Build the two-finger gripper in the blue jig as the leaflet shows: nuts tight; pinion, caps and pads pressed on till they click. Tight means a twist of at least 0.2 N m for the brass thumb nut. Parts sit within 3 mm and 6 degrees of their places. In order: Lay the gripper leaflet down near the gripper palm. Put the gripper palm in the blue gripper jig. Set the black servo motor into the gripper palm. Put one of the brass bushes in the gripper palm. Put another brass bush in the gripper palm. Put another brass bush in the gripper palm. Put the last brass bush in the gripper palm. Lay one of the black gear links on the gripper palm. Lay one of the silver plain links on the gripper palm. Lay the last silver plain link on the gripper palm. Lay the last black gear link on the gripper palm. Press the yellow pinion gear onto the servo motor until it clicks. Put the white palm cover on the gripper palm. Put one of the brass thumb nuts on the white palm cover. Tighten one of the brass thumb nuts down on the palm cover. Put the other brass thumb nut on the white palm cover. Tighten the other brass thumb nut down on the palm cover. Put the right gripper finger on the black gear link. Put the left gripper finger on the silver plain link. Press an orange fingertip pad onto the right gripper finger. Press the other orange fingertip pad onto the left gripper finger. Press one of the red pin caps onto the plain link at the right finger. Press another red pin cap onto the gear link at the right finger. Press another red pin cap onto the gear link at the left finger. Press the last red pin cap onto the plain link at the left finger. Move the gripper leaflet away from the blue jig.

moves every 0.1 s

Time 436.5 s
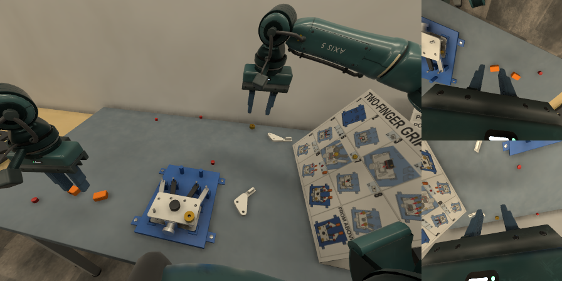C541 R538572362504599516402500520040e597533313 L419593309500600501400500497031e375542248 E483540

R513528553510500498500e494507505 L452490484500465500500
R513528553511500498500 L452489484500465501500
R512528552511499498500 L455490485499467501500
R513529553510499498500 L458490486499469500500
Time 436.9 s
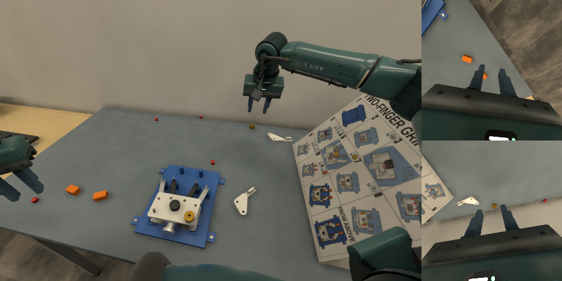C541 R544584384506595530402500520040e594537316 L399589302500600500414500449031e370542233 E483540

R513529554510500498500 L468493489500476500500
R512528552510500499500 L479496493500485501500
R511532549510499499500 L490498497500493501500
R510537543509499498500 L497499500500498500500
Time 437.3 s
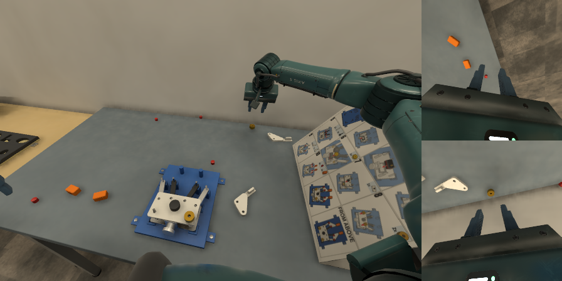C541 R549597406508590542402500520040e586543321 L389586298499600500430500428031e369542227 E483540

R507543530507500499500 L500500500
R503545516504500500500
R501537506
R499525501
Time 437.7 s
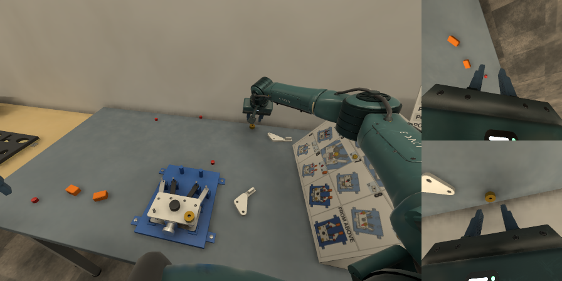C541 R551615415509587548402500520040e579552323 L389586298500600500430500428031e369542226 E483540

R500512500
R500504500
hold
hold
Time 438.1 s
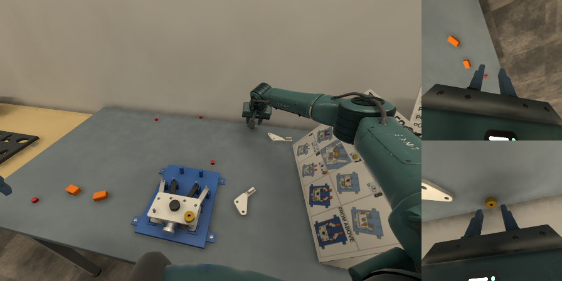C541 R551618415509587548402500520040e579554323 L389586298500600500430500428031e369542227 E483540

R499505501
R499510501
R499513501501500500500
R500511500
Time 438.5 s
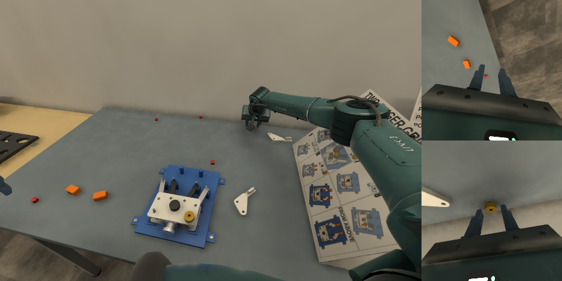C541 R551622415509587549402499520040e577555323 L389586298500600500430500428031e369542227 E483540

R501508500
R500503500500501500474
R500501500
hold
